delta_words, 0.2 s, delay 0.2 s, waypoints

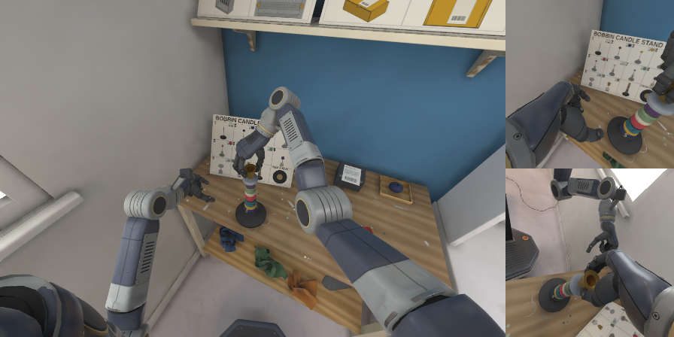R -8 439 435, 0 100 -1, -91 0 -41, 28, tips 15 25 124, 24 68 125, 6 69 125, -10 43 56, -22 42 51. L -154 507 407, 59 77 25, 39 0 -92, 44, tips 15 -6 125, 15 -87 125, 6 -43 75, -10 -40 66, -21 -39 60. Base. Camera 705, 0 70 71, 100 0 0

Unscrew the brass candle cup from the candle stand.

R left 1 cw 3 open 2t500498500i500502500m500502500r500499500l500500500 L away 1t500500500i500500500m500500499r500500500l499500500 B500500500
